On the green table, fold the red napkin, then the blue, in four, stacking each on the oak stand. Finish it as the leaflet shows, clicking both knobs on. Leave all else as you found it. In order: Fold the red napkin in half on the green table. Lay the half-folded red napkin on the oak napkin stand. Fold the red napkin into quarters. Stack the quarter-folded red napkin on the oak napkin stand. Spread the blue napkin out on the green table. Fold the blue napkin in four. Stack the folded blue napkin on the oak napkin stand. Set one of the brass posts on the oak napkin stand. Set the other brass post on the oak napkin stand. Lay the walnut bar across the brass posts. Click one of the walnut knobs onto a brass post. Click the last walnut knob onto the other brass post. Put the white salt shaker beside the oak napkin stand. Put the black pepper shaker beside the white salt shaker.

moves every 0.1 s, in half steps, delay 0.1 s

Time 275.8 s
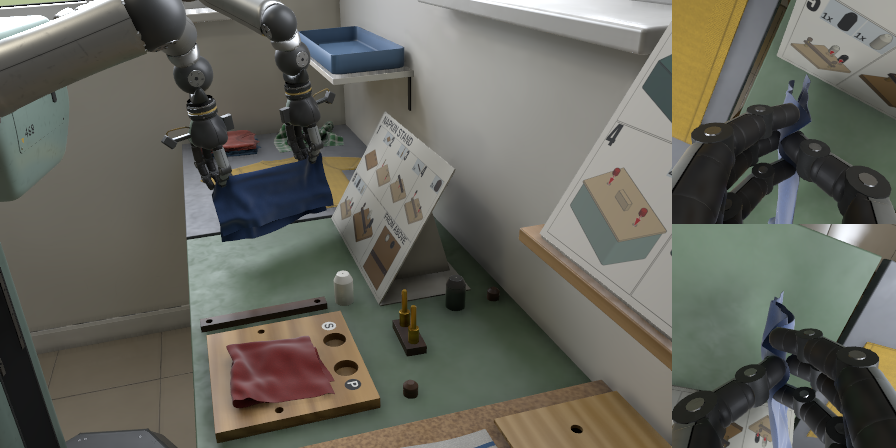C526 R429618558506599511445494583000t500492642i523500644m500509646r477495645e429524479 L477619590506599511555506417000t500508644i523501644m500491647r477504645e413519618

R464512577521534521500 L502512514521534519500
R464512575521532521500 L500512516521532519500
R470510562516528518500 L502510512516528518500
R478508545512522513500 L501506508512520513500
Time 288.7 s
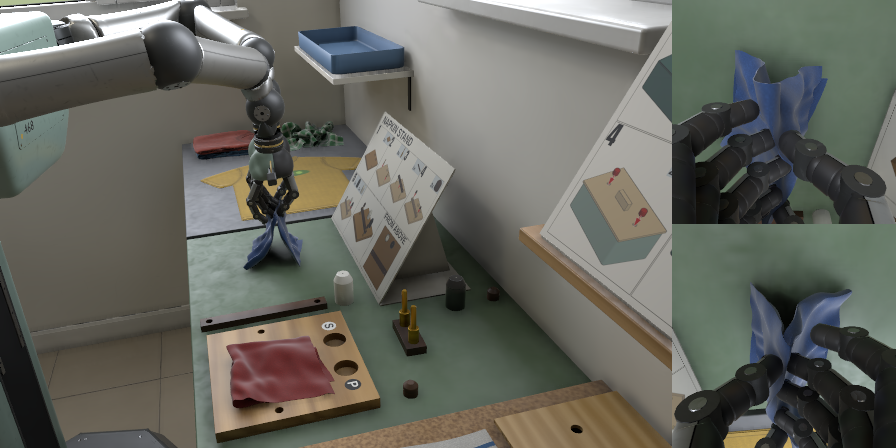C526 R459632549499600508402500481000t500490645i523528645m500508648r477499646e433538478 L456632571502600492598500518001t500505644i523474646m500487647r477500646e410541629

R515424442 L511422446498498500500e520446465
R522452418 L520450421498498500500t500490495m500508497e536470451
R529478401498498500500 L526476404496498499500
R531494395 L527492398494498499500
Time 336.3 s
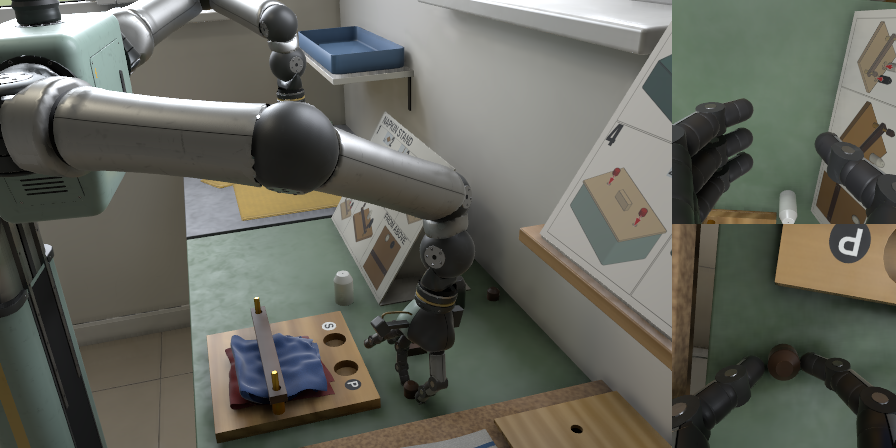C526 R520662436479598495454494589024t500477645i523602629m500519647r477602629e483552404 L470619570500600500597500524046t500533645i523469646m500469646r477469647e421524619

Rt500504499m500493498
Rt500514495i500495504m500480491r500496504
Rt500523490i500494505m500468482r500494505
Rt500526488i500494505m500466480r500494505
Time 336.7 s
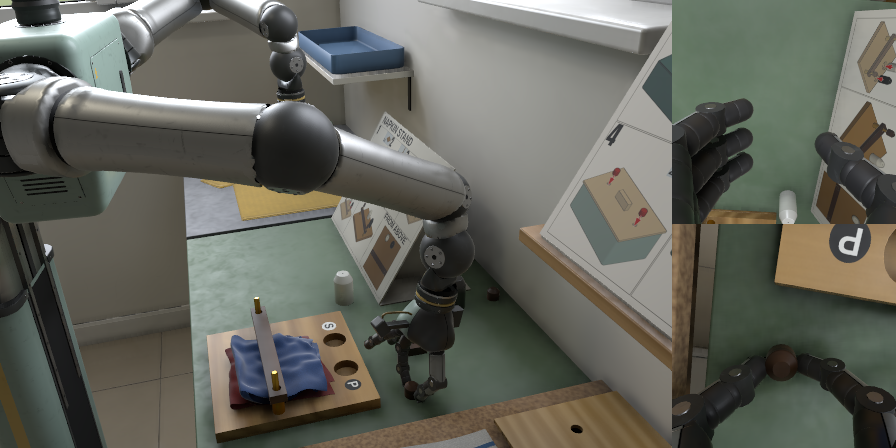C526 R520662436479598495454494589018t500480645i523600631m500515646r477601631e483552404 L470619570499600500597501524046t500533645i523469646m500469646r477469647e421524619

Rt500526488i500494505m500466480r500494505
Ri500494505r500494505
R496490501i500493505r500493505
R496466501i500493504
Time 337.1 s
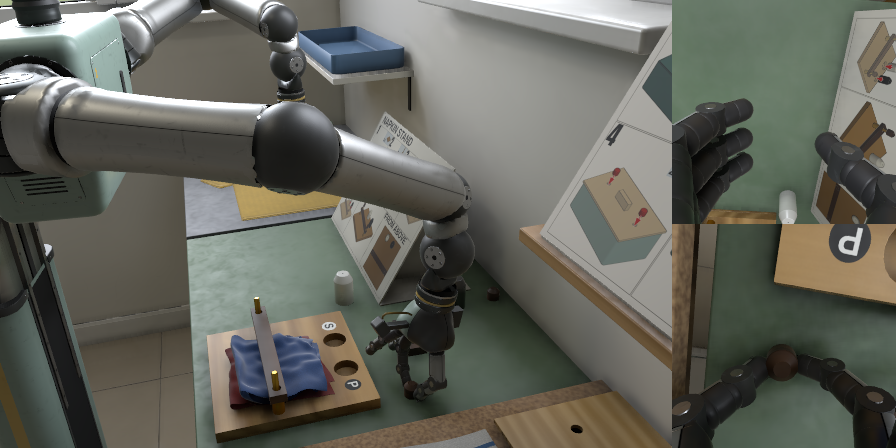C526 R519662436479598495454494588016t500481644i523593637m500515646r477593637e483552404 L470619570499600500597501524046t500533645i523469646m500469646r477469647e421524619

R479442495t500522490i500493504m500468483
R448432489t500516494i500493504m500476489r500495503
R419436480t500511497i500493504m500484494r500494503e472456425
R398448475t500512496i500493503m500482493e464462422
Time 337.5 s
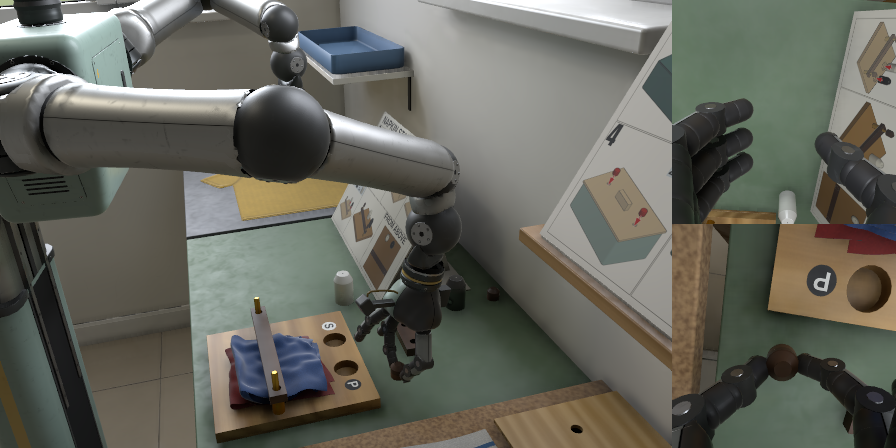C526 R512650435479598496454494588017t500481644i523584642m500515646r477587641e481546396 L470619570499600500597501524046t500533645i523469646m500469646r477469647e421524619

R386456475t500516494m500478490r500496502e460458427 Le504496497
R382462475t500518492i500497501m500474487r500496502e457464431
R390464476t500521491m500471485r500496502e458478441
R400468477t500523490m500468482e458488445
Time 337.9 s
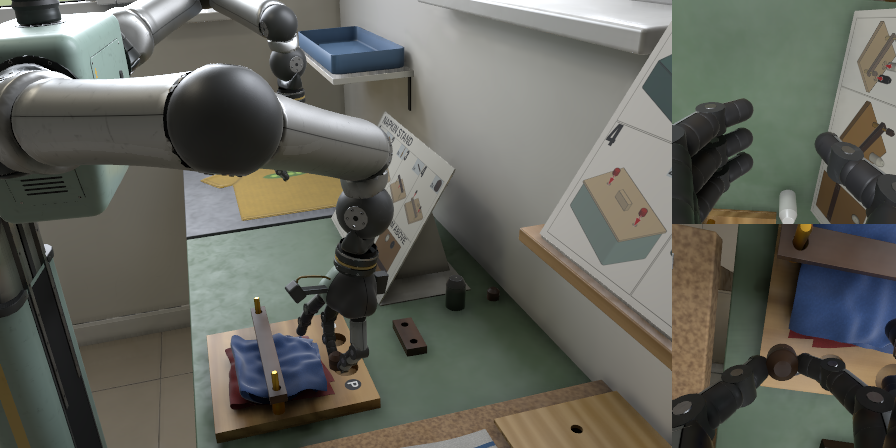C526 R488641430479598496454494588017t500481644i523578645m500515646r477581644e471537379 L470619570500600500597501524046t500533645i523469646m500469646r477469647e421524619

R419472482t500525488m500465479r500498501
R440480488r500498501
R465488493
R483496496t500522490i500499501m500468482
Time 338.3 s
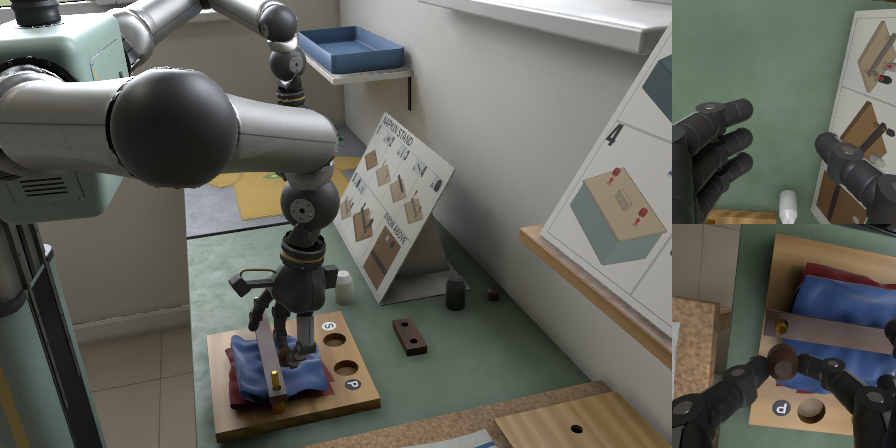C526 R472636427479598496454493588016t500481644i523578645m500516646r477579645e463535369 L470619570499600500597501524046t500533645i523469646m500469646r477469647e421524619

R496498499t500516494i500497501m500476489r500498501
Rt500510496m500483493
Ri500499500r500499500
R496500499t500513495m500481491
R494502497i500502500m500480491
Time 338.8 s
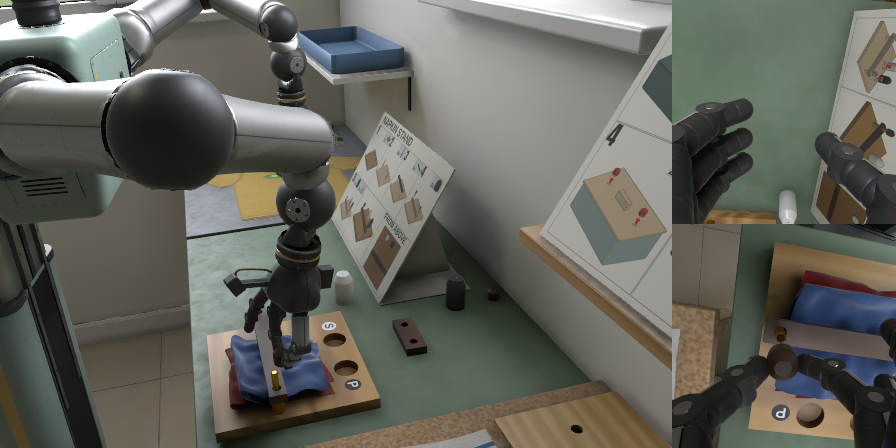C526 R472636427478598496454493588017t500481644i523575646m500516646r477577646e462535368 L470619570499600500597501524046t500533645i523469646m500469646r477469647e421524619

R491504495
R489504495i500501500
R489504495
R489504495
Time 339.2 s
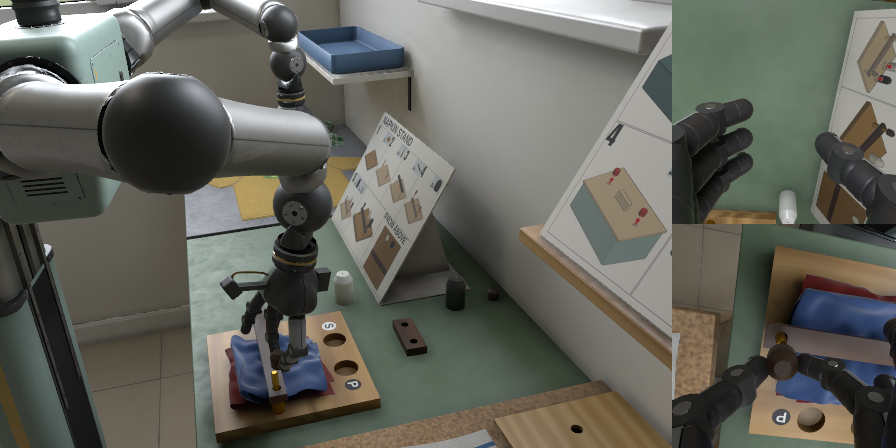C526 R470636426478598496454493588017t500481644i523578645m500516646r477577645e462536367 L470619570499600500597501524046t500533645i523469646m500469646r477469647e421524619

R491504495
R494506497
R494508499
R496508499
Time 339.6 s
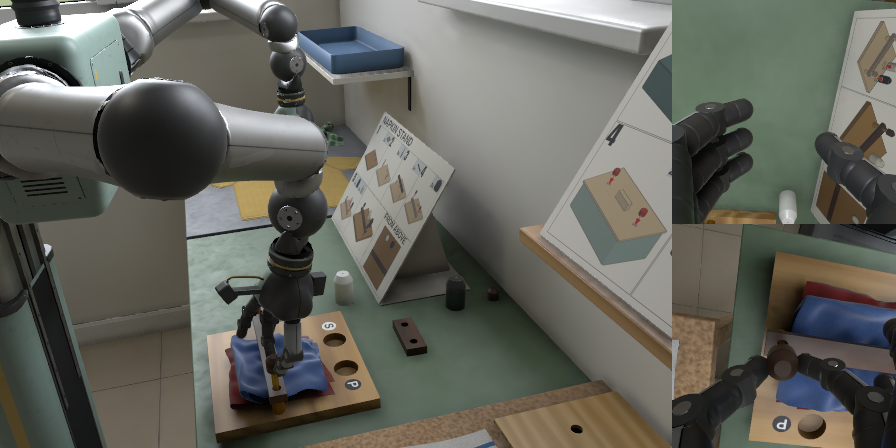C526 R469638425478598496454493588017t500481644i523578645m500516646r477577645e461537367 L470619570499600500597501524046t500533645i523469646m500469646r477469647e421524619

R498508498
R500508498
R498510500
R498510500
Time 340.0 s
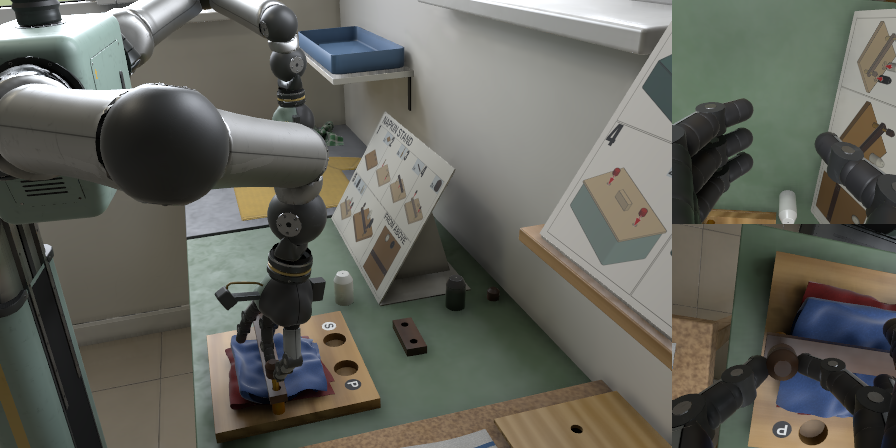C526 R469640425478598496454493588017t500481644i523578645m500516646r477577645e461538367 L470619570499600500597501524046t500533645i523469646m500469646r477469647e421524619

R498508500
R500508500
R498510498t500515494m500478490r500501500
R498514498500502500500t500518493m500473487
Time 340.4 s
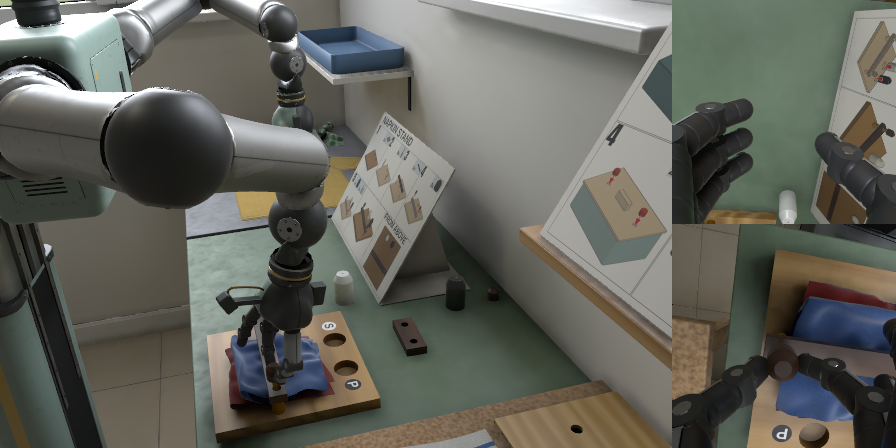C526 R469641425478598496454493588017t500481644i523578645m500516646r477577645e462539367 L470619570500600500597501524046t500533645i523469646m500469646r477469647e421524619

R498514498t500520491m500469484
R498512498500500500500t500523490m500465481
R498512498t500525488m500462477
Rt500528486m500458473
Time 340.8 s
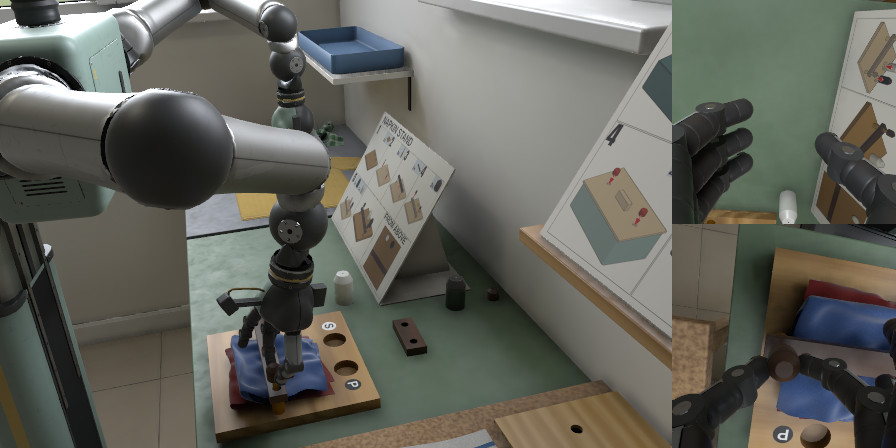C526 R469642425478598496454493589016t500482643i523578645m500516645r477578645e462539367 L470619570500600500597501524046t500533645i523469646m500469646r477469647e421524619

hold
Rt500515495m500477490
R496510499t500499500m500499500
R498506498m500500501
R498498498t500499500
R498486500t500499500m500500499
R496478501t500499500m500500499
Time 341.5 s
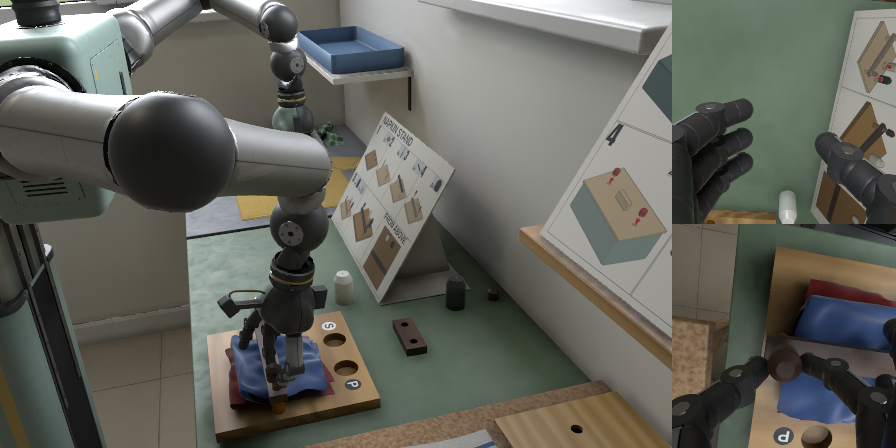C526 R469643425478597496454493589020t500480644i523578645m500518647r477578645e462539367 L470619570499600500597501524046t500533645i523469646m500469646r477469647e421524619

R496468501t500495500i500502499m500504499r500502499e496480499
R498456500t500490501i500513493m500510500r500513493e494472497
R498458500t500488501i500516491m500512501r500517490
R498478498t500492501i500515491r500517489
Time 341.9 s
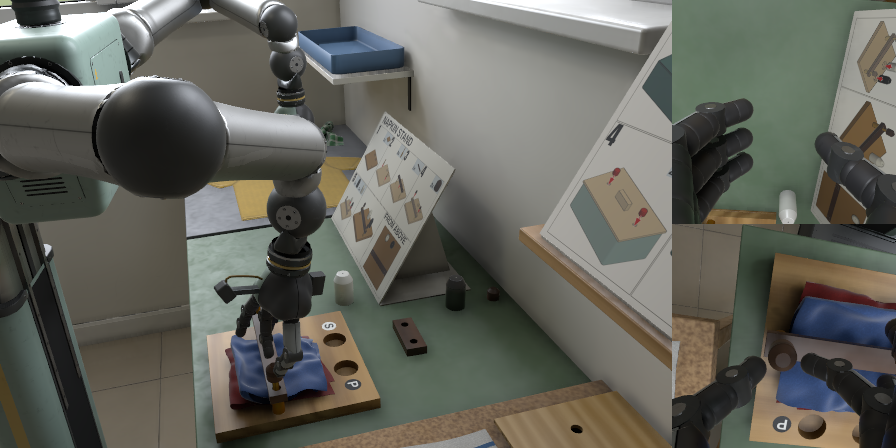C526 R469636425479598496454493589028t500476644i523581644m500522646r477582644e461535366 L470619570500600500597501524046t500533645i523469646m500469646r477469647e421524619

Ri500512491r500511492
Rt500498500i500509492m500502500r500508493
R498500500i500507494r500505495
hold
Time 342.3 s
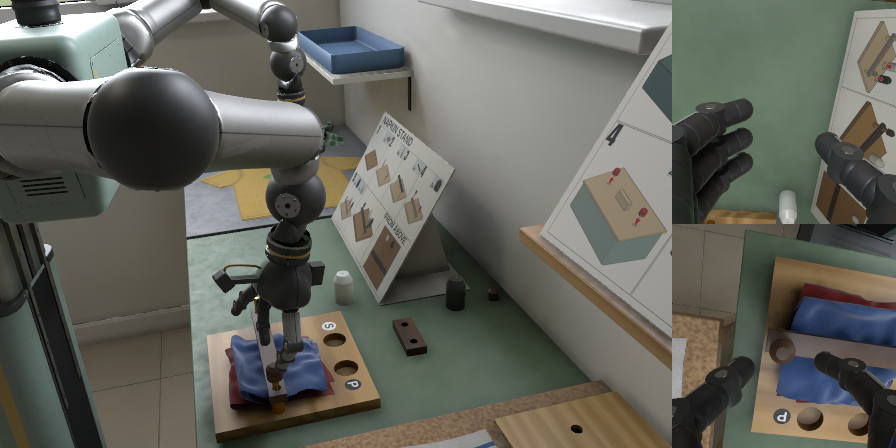C526 R469633425478598496454493589044t500469645i523598633m500530647r477599633e460534366 L470619570499600500597501524046t500533645i523469646m500469646r477469647e421524619

Rt500499500
R498500502
Rr500501500
hold
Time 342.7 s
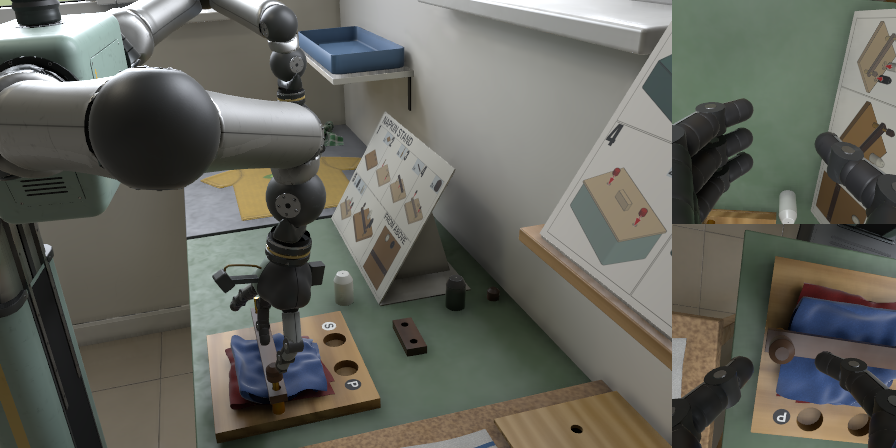C526 R469633426478598496454493589045t500468645i523602629m500531647r477602629e460534366 L470619570499600500597501524046t500533645i523469646m500469646r477469647e421524619

hold
R520500514501500496500
R544502530503502492500
R567504548505502489500
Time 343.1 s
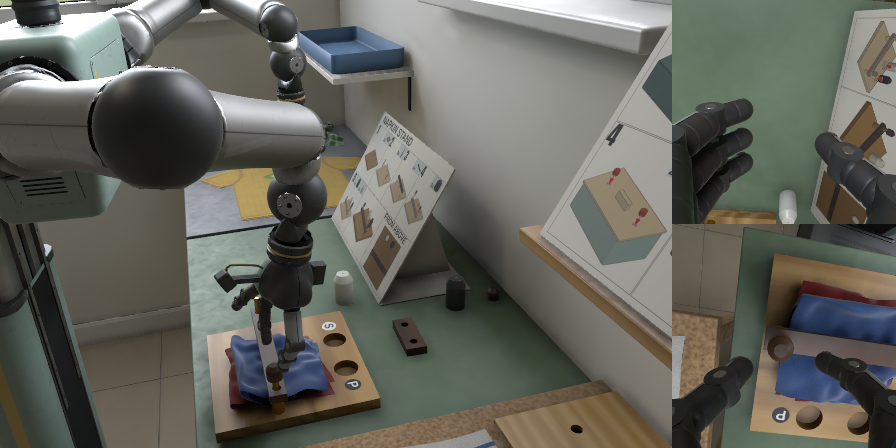C526 R471633427479598497454493589046t500468645i523602629m500531647r477603629e461534367 L470619570500600500597501524046t500533645i523469646m500469646r477469647e421524619

R582504560508502487500
R593504566510504483500e537496550
R598504570510504481500
R600502572508502481500
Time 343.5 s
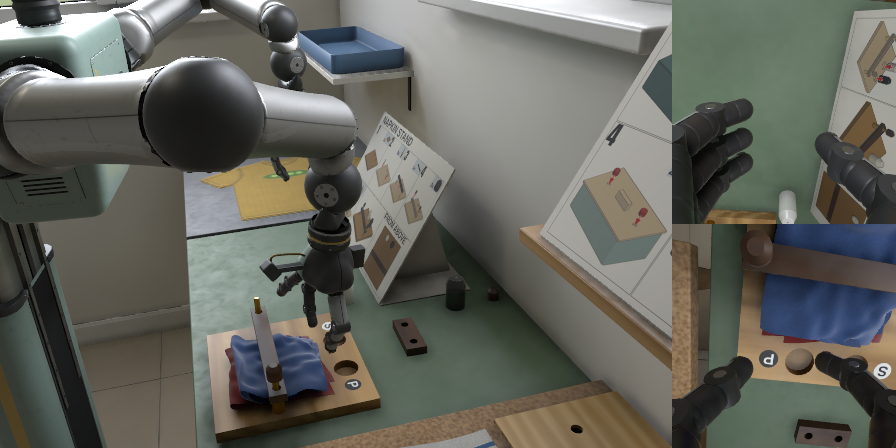C526 R488635439489599502456493589046t500468645i523602629m500531647r477603629e469534376 L470619570499600500597501524046t500533645i523469646m500469646r477469647e421524619

R600504572510502481500
R600504572510504481500
R602504571510504481500e530506563
R600504572510504481500
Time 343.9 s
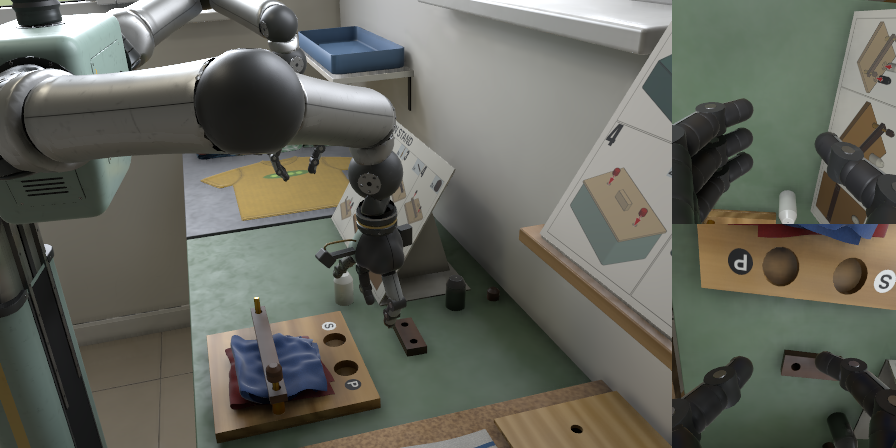C526 R511636454502600508457494590046t500468645i523602629m500531647r477603629e477536389 L470619570500600500597501524046t500533645i523469646m500469646r477469647e421524619

R602504571510504481500
R598506568510502481500
R600504570510502481500
R600504572510504481500e519522582
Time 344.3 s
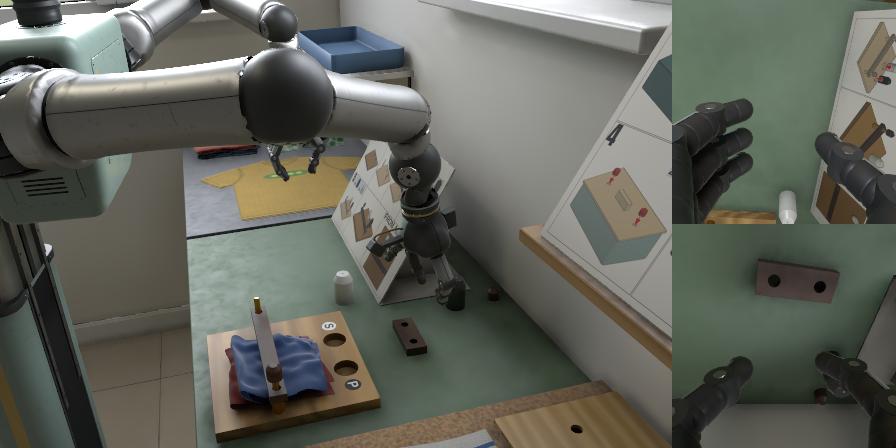C526 R534637470515598514458493591046t500468645i523602629m500531647r477603629e483539404 L470619570499600500597501524046t500533645i523469646m500469646r477469647e421524619

R596506572510504481500e513522587
R588512583508502483500 Le504496497
R574518589505502489500
R553532580
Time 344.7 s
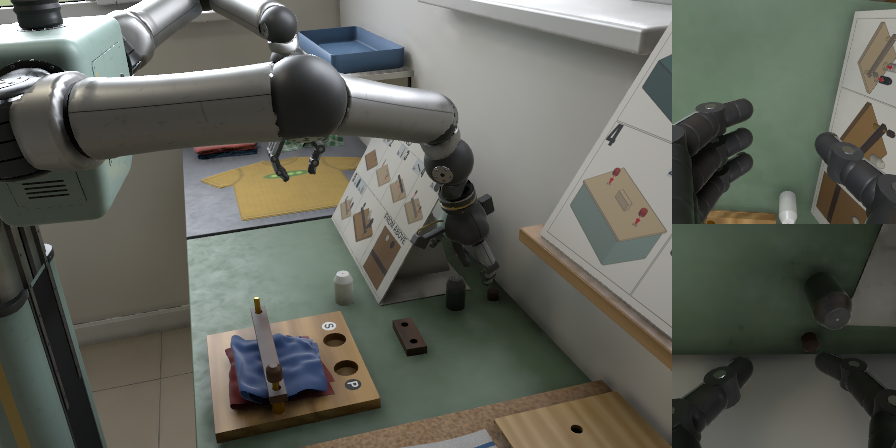C526 R555640487527594519460493591046t500468645i523602629m500531647r477602629e486544424 L470619570499600500597501524046t500533645i523469646m500469646r477469647e421524619

R532552560
R517550534
R508540511
R502522498
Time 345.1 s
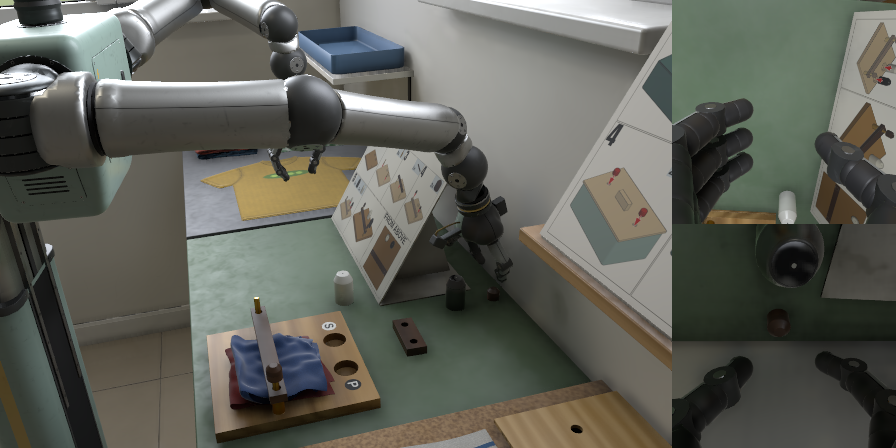C526 R564649501528594520460493591046t500468645i523602629m500531647r477602629e484555447 L470619571499600500597501524046t500533645i523469646m500469646r477469647e421523619

hold
R496498497
hold
R498500498
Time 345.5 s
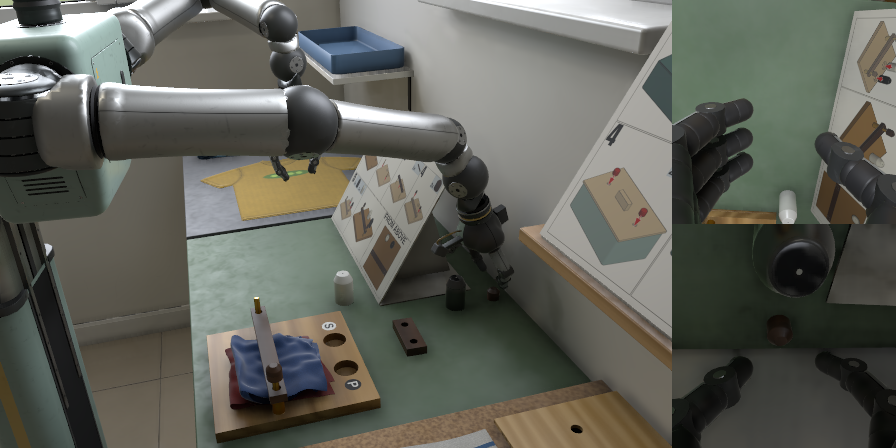C526 R565652501529594520460493591046t500468645i523602629m500531647r477602629e483558449 L470619570500600500597501524046t500533645i523469646m500469646r477469647e421523619

R500512498
R502526500
R504534499
R504532499
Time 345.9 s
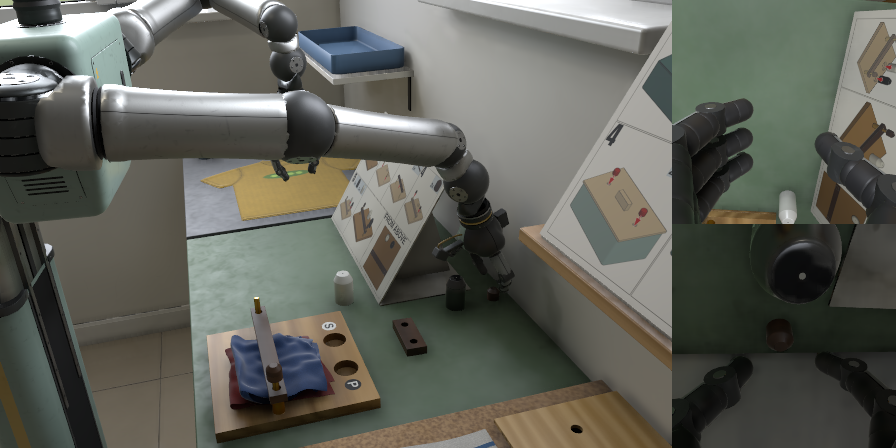C526 R566655501529594520460493591046t500468645i523602629m500531647r477602629e481562453 L470619570500600500597501524046t500533645i523469646m500469646r477469647e421523619

R500524500
R496516501
R496508497
hold
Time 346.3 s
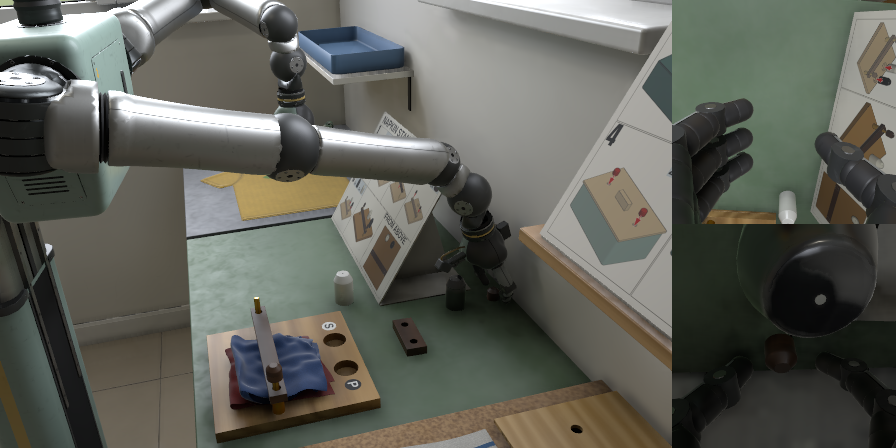C526 R567661502529594520460493591046t500468645i523602629m500531647r477602629e475571462 L470619571499600500597501524046t500533645i523469646m500469646r477469647e421523619

R493498495
hold
hold
R493502495t500501500m500498500
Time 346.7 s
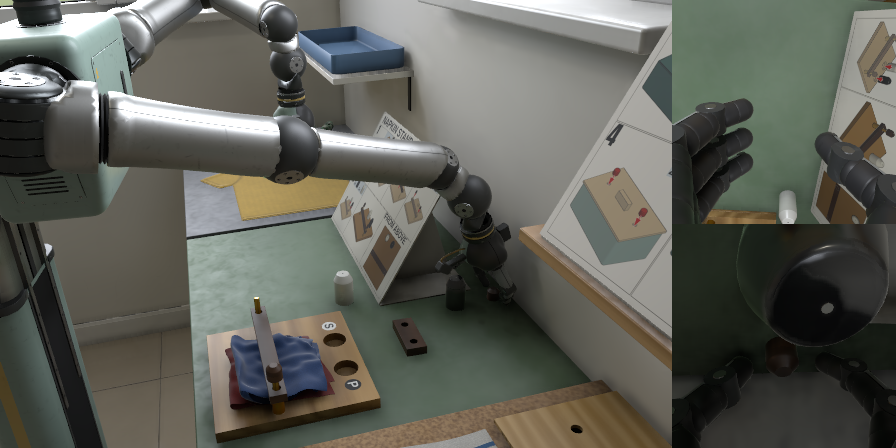C526 R567662502529594520460493591046t500467645i523602629m500531647r477602629e475572462 L470619570500600500597501524046t500533645i523469646m500469646r477469647e421523619

R493506495t500505500m500495500
Rt500508501m500491500
Rt500511501m500489500
Rt500512500m500489500
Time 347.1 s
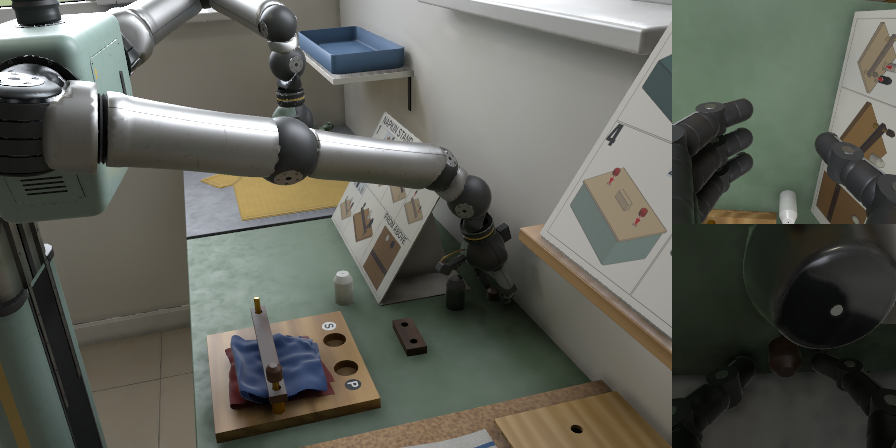C526 R568662501530594519460494592039t500470645i523602629m500526647r477602629e475572462 L470619570500600500597500524046t500533645i523469646m500469646r477469647e421523619

Rt500511500m500495500
Rt500506500m500495500
Rt500501500m500498500
Rt500508497i500498502m500487495r500499501
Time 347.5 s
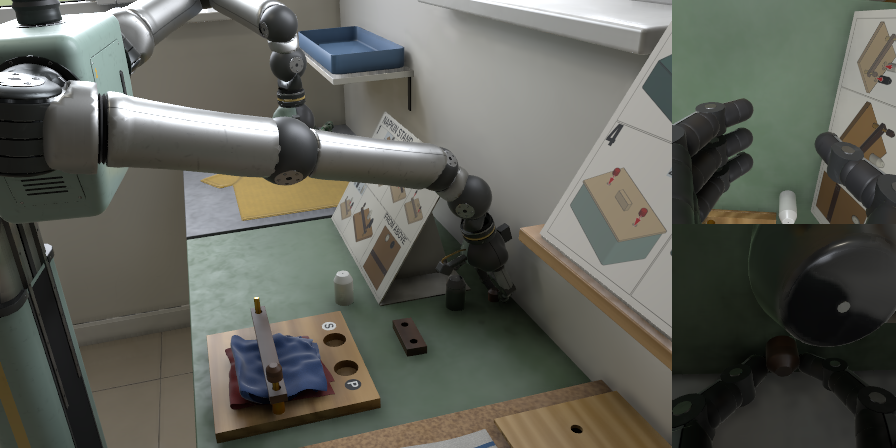C526 R568662501530594519460494592020t500480645i523602629m500517647r477602629e475572462 L470619570499600500597501524046t500533645i523469646m500469646r477469647e421523619

Rt500518493i500494505m500474488r500496503
Rt500525489i500494505m500466481r500493506
Ri500494505m500471483r500494505
Rt500494503i500505496m500514506r500504497
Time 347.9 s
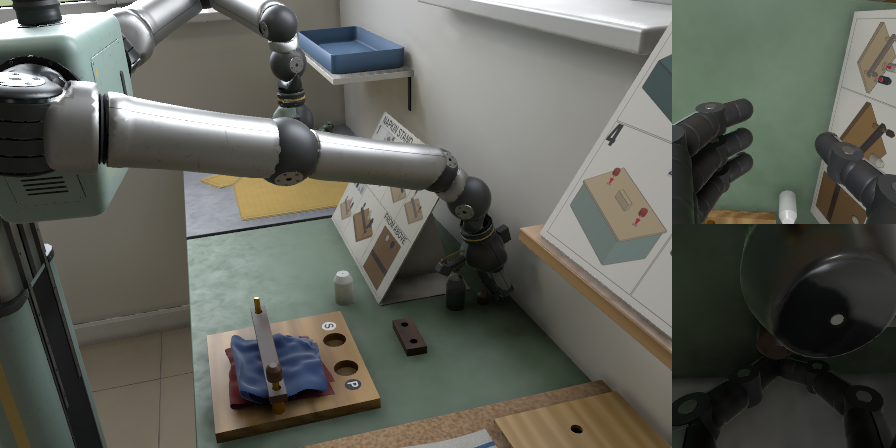C526 R567663502529594519460494592000t500489642i523598633m500501640r477599633e475572462 L470619570499600500597501524046t500533645i523469646m500469646r477469647e421523619

Rt500494503e505494491
hold
Rt500494503
R495500495t500494503
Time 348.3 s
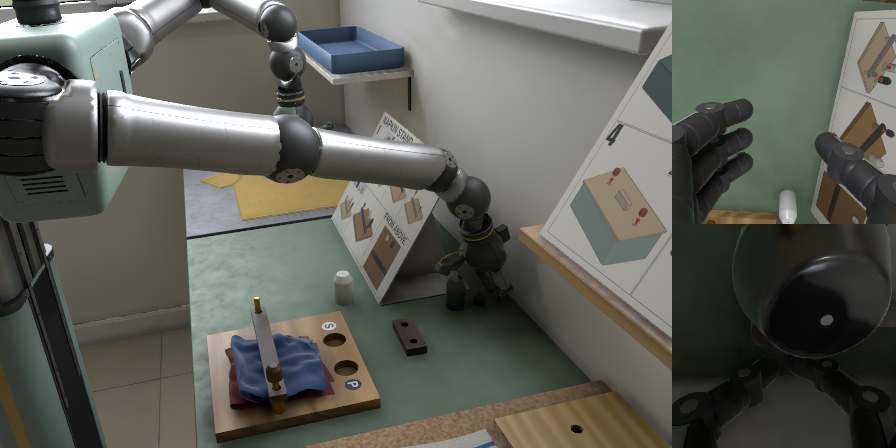C526 R567662502529594520460493591008t500487643i523602630m500513646r477602630e476571461 L470619570500600500597500524046t500533645i523469646m500469646r477469647e421523619

Rt500493503
Rt500493503
R496498497t500493503
Rt500492503
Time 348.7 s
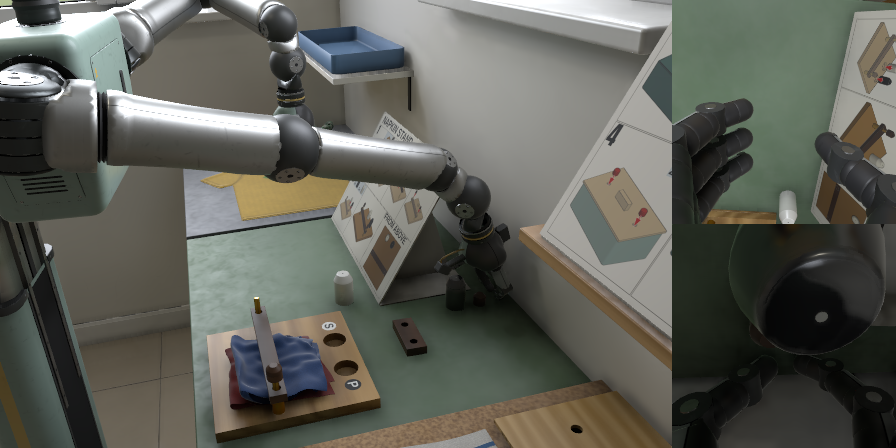C526 R567662502529594520460493591011t500486644i523603629m500515646r477602629e476571461 L470619570500600500597501524046t500533645i523469646m500469646r477469647e421523619

hold
Rt500493502
R495500493
Rt500491502m500502500
R495496493t500488501m500506500
R495494493t500483501m500509500
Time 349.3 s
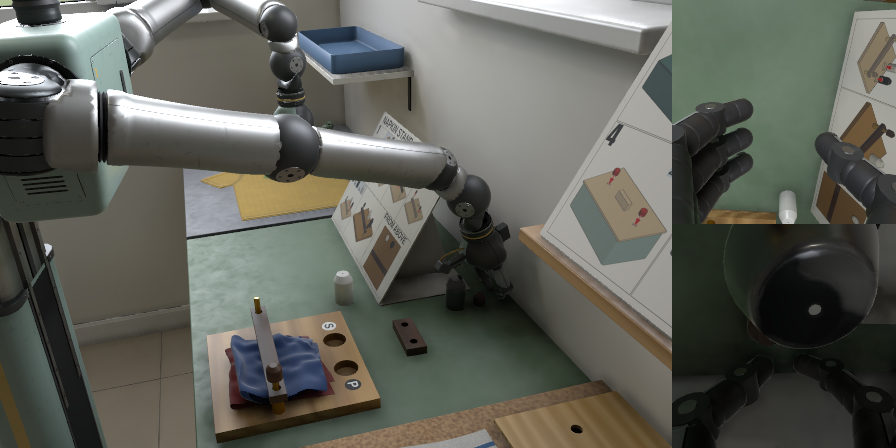C526 R567662503529594520460493591015t500483645i523603629m500515646r477602629e476571461 L470619570500600500597501524046t500533645i523469646m500469646r477469647e421523619

R495494491t500481500m500511500
R494494489t500480499m500511500
R492494489t500484498m500508500
R488492487500502500500t500494499
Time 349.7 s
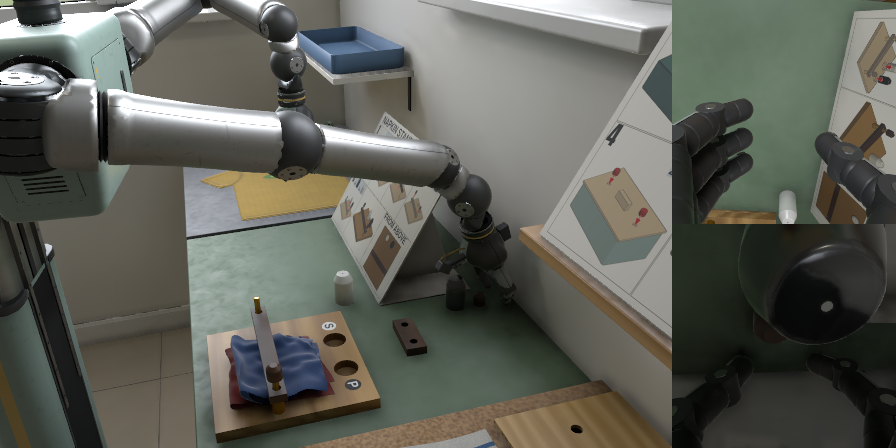C526 R567661502529594520460493591044t500464646i523603629m500526646r477602629e477569460 L470619570499600500597501524046t500533645i523469646m500469646r477469647e421523619

R484494486497506506500t500505500
R478494485494512513500t500509500
R470498490493510511500t500509500
R470502484495508507500e509486489
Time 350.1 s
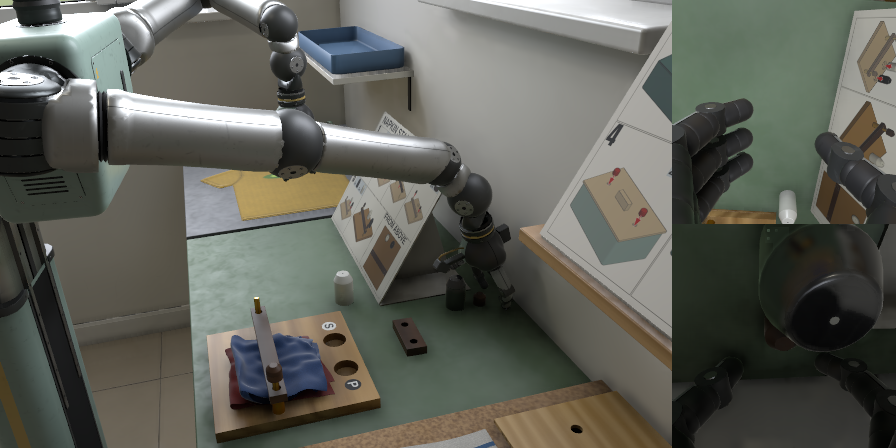C526 R565661499525595516465494593051t500462645i523603629m500531646r477602629e476569461 L470619570499600500597501524046t500533645i523469646m500469646r477469647e421523619

R467506482e520478465
R472500486
R479498493
hold
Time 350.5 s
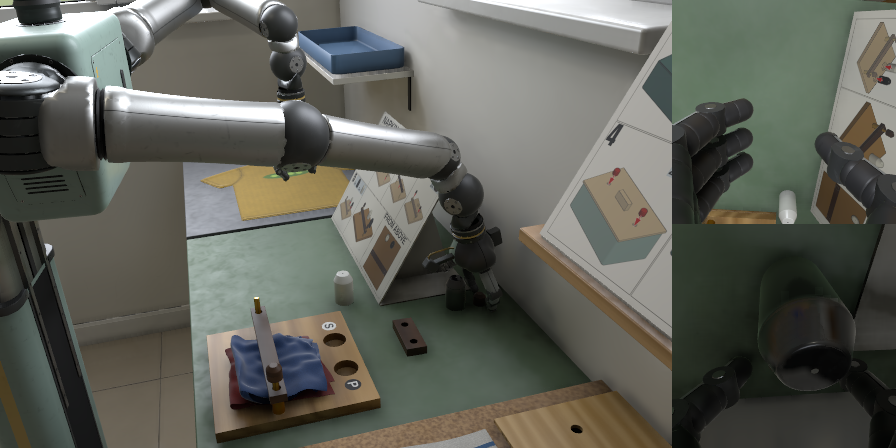C526 R560662497523596513468495595046t500467645i523603629m500531646r477602629e480564455 L470619570500600500597501524046t500533645i523469646m500469646r477469647e421523619

hold
hold
hold
hold
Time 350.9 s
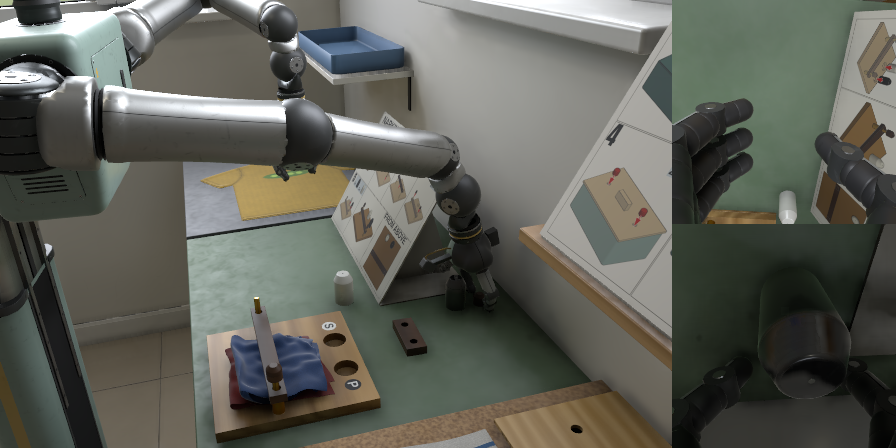C526 R559662497523596513468495595046t500467645i523603629m500531646r477602629e480564454 L470619571499600500597501524046t500533645i523469646m500469646r477469647e421523619

R495498493
hold
R495496493
Rt500500501
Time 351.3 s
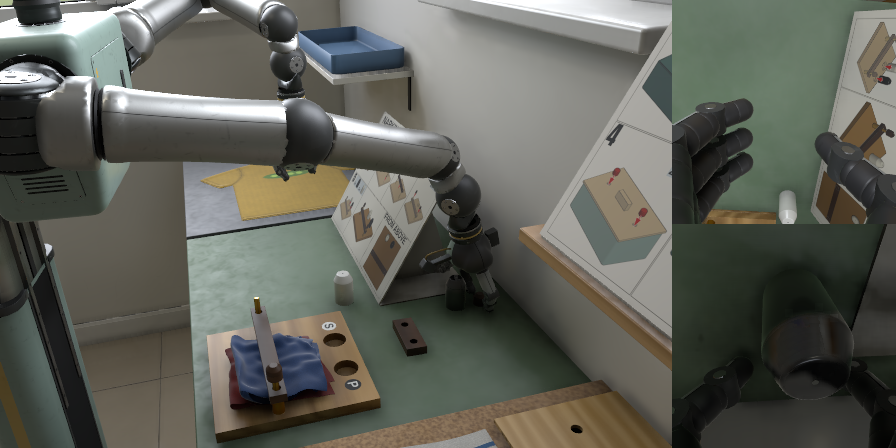C526 R559662497523596513468495595045t500468645i523603629m500531646r477602629e481563453 L470619570500600500597501524046t500533645i523469646m500469646r477469647e421523619

hold
hold
R494498501t500503500m500497500
R495498505t500507499m500494500
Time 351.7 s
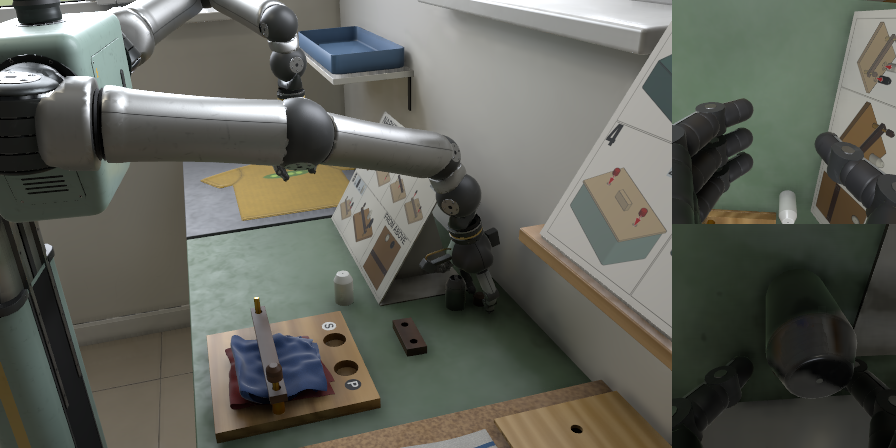C526 R559662497523596513468495595045t500468645i523603629m500531646r477602629e481563452 L470619570499600500597501524046t500533645i523469646m500469646r477469647e421523619

R494498503t500510499m500491500
Rt500512499m500489500
Rt500506500m500495500
Rt500507498i500499501m500490497r500498501
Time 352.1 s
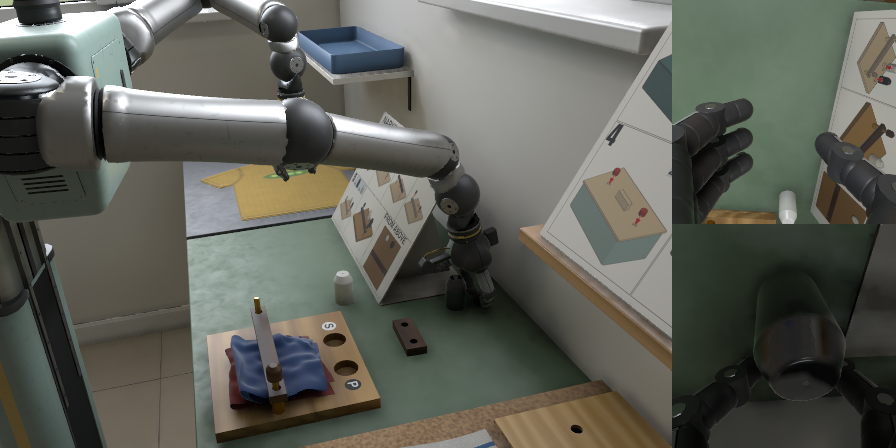C526 R559662498523596513468495595026t500478645i523603629m500521646r477602629e481563453 L470619571499600500597501524046t500533645i523469646m500469646r477469647e421523619

Rt500500501i500500499m500499500r500500499
Rr500501499
Rt500509497i500499501m500488496r500499501
Rt500520492i500498502m500472487r500497503
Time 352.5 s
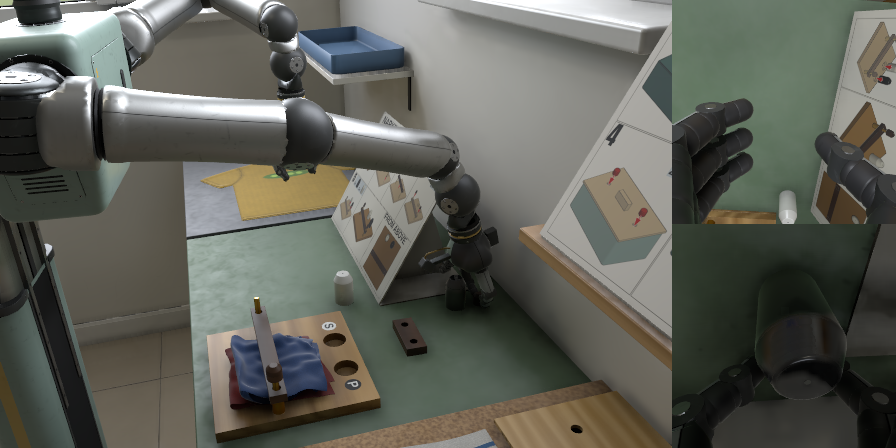C526 R559662498523596513468495595022t500479645i523600632m500519646r477602629e481563453 L470619570499600500597501524046t500533645i523469646m500469646r477469647e421523619

Rt500526488i500495504m500464480r500494505
Ri500493505m500466481r500494505
R496494497i500493505m500465480r500494505
R497476496i500493505r500493505
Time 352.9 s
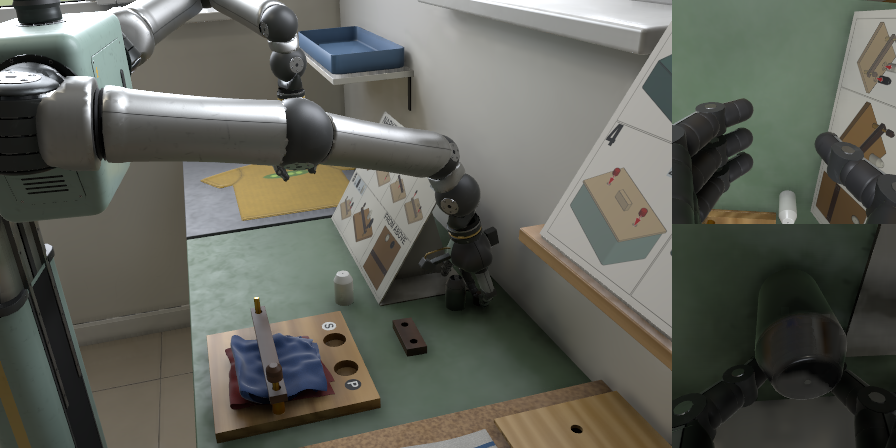C526 R559662498523596513468495595016t500482644i523594637m500516645r477596634e481563453 L470619570499600500597501524046t500533645i523469646m500469646r477469647e421523619

R499454492i500493504r500493505
R501434474i500493504r500493504
R500424454r500493504
R494422426i500495503r500493504
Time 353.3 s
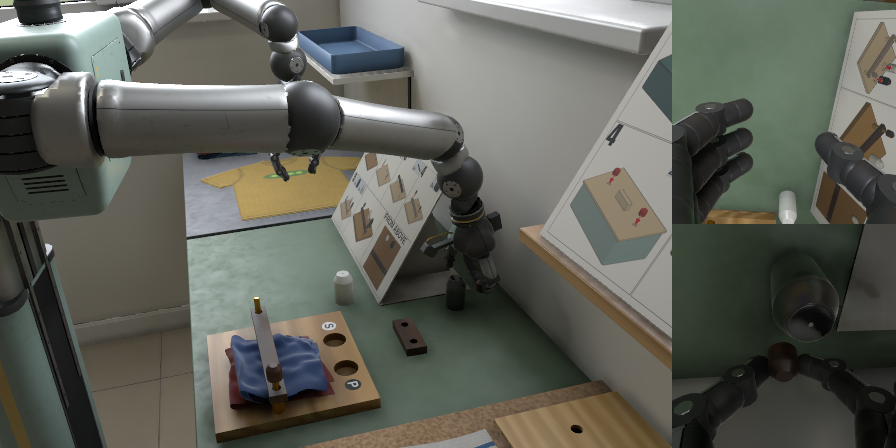C526 R560651494523596513468495595016t500482644i523585642m500516645r477588640e483556447 L470619571499600500597501524046t500533645i523469646m500469646r477469647e421523619

R478430410500496502500i500495503r500493504
R448442410500478502500r500493503e502456365
R415458424502458502500e487466358
R397468435502448502500e477468368
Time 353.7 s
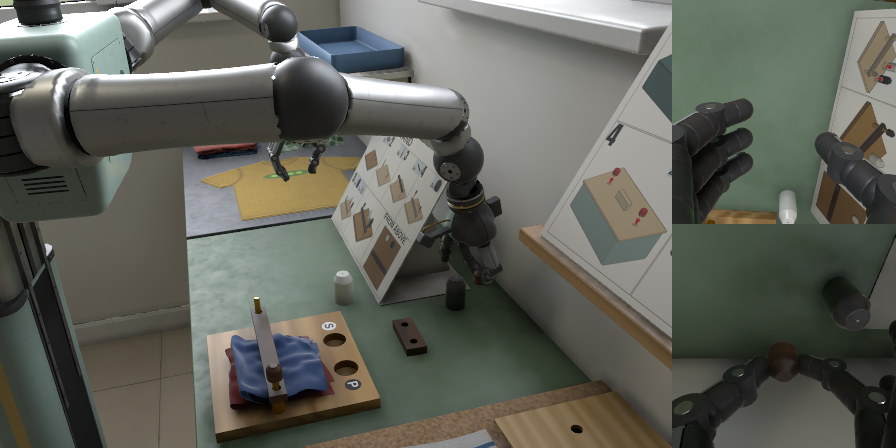C526 R552638477521596516458495591016t500482644i523581644m500516645r477579644e486544421 L470619570499600500597501524046t500533645i523469646m500469646r477469647e421523619

R386474448500446502500
R383482471500440502500
R378490490500432502500
R378492506500426502500
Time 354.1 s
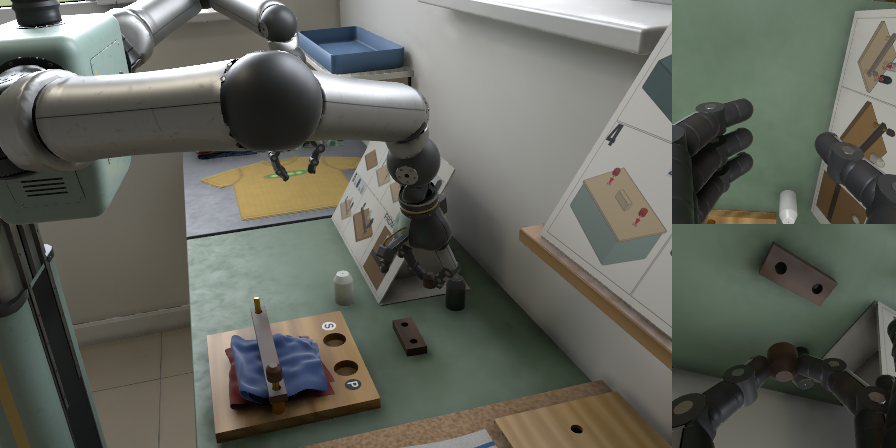C526 R527633469512596524424494564016t500482644i523580645m500516645r477578645e480537395 L470619570499600500597501524046t500533645i523469646m500469646r477469647e421524619

R379494514500426502500
R376496520500424502500e496482497
R376496520498424502500e501478508
R376496522498424502500e506482517
